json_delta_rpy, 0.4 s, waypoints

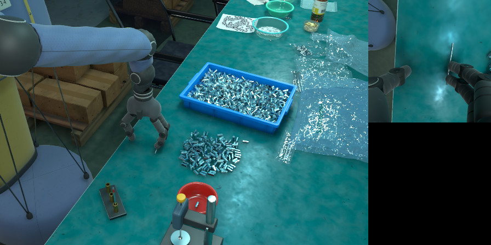R 679 -96 27, 0 0 -100, 99 13 0, 73, tips 0 -50 176, 15 47 178, -15 46 178. Camera 1170 -1036 978, -27 72 -64, 93 37 2

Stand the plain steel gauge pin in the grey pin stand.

{"arm": {"position": {"x": 4.9, "y": 4.1, "z": 10.8}, "rotation": {"roll": 0.0, "pitch": 0.3, "yaw": 0.1}, "grip": 0.27, "thumb": {"thumb_x": 0.0, "thumb_y": 17.1, "thumb_z": -17.6}, "index": {"index_x": 0.0, "index_y": -19.0, "index_z": -17.9}, "middle": {"middle_x": 0.0, "middle_y": -17.8, "middle_z": -18.1}}}
